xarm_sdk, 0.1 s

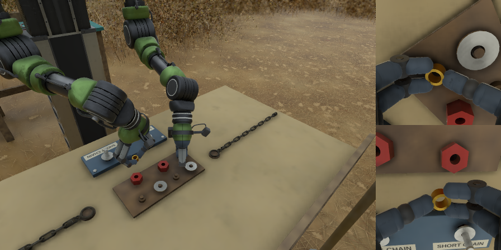R 478 -32 918, -2 -7 -100, 10 -99 7, 9, tips 0 -12 128, 12 14 131, -12 13 130. L 532 102 872, 0 0 -100, 78 -62 0, 8, tips 0 12 127, 12 -14 131, -12 -12 131. Base. Camera 932 -235 1411, -59 53 -60, 65 76 3
right.set_servo_cartesian([478.5, -32.5, 917.6, 176.0, 1.4, 5.7])
right.set_gripper_position(58)
right.move_thumb(0.0, -12.5, 128.3)
right.move_index(11.5, 13.6, 130.6)
right.move_middle(-11.5, 12.9, 130.5)
left.set_servo_cartesian([532.5, 101.6, 872.4, 179.8, -0.1, 51.3])
left.set_gripper_position(54)
left.move_thumb(0.0, 12.1, 127.5)
left.move_index(11.5, -13.8, 130.9)
left.move_middle(-11.5, -12.2, 130.6)
base.move(0.0, 0.0, 0.0)

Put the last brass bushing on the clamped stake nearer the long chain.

right.set_servo_cartesian([461.2, -41.2, 922.2, 174.5, 1.3, -5.9])
right.set_gripper_position(0)
right.move_thumb(0.0, -5.3, 124.8)
right.move_index(11.5, 4.9, 125.7)
right.move_middle(-11.5, 5.7, 126.7)
left.set_servo_cartesian([526.5, 100.8, 896.4, 179.9, -0.1, 51.3])
left.set_gripper_position(0)
left.move_thumb(0.0, 5.1, 123.6)
left.move_index(11.5, -4.7, 125.8)
left.move_middle(-11.5, -4.4, 126.5)
base.move(-0.1, 0.0, 0.0)
